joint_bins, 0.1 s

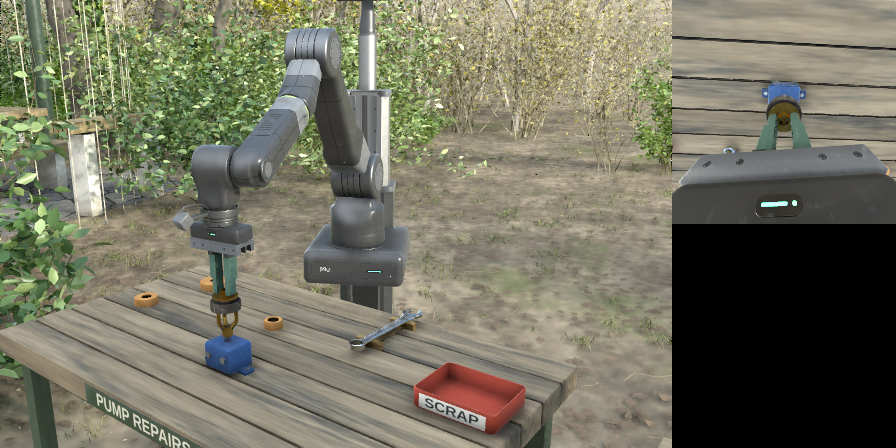R joints 10 50 63 0 66 -168, 652 -168 159, 0 0 -100, -37 -93 0, 18. Torso joints 481. Base. Camera 1723 226 570, -95 -16 -25, -17 99 -1

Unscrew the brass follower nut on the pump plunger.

128 128 128 128 128 128 68 128 128 128 128
